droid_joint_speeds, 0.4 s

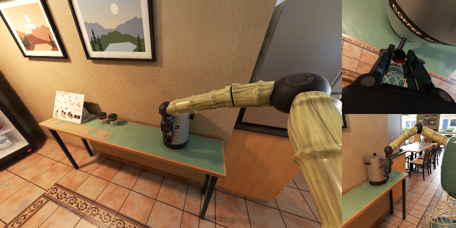R joints 116 0 65 93 -71 -65 74, 679 245 936, 14 0 -99, 18 -98 2, 33. Torso joints 579. Base. Camera 137 32 1453, 81 30 -50, 34 -94 0

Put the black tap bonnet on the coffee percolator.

[-0.09, 0.03, 0.10, -0.02, -0.09, -0.11, -1.20, 0.77, 0.002, 0.000, 0.000, 0.000]
